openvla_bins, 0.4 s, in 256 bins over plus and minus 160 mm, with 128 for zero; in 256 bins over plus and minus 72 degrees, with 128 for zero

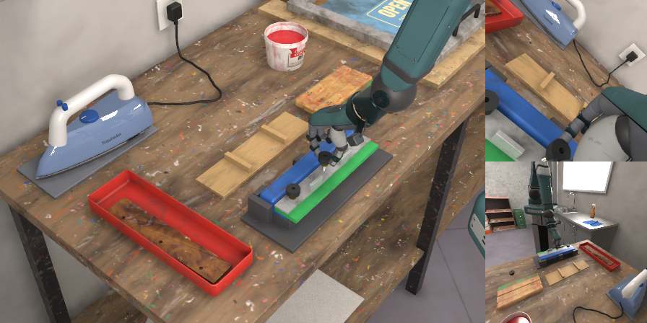R 161 -12 1287, 1 74 67, -72 -46 52, 11, tips 15 29 124, 15 65 125, 7 45 63. Base. Camera 955, -1 -74 -67

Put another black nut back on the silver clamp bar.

128 131 130 128 128 128 0 128 128 128 128 128 128 128 128 128 128 128 128
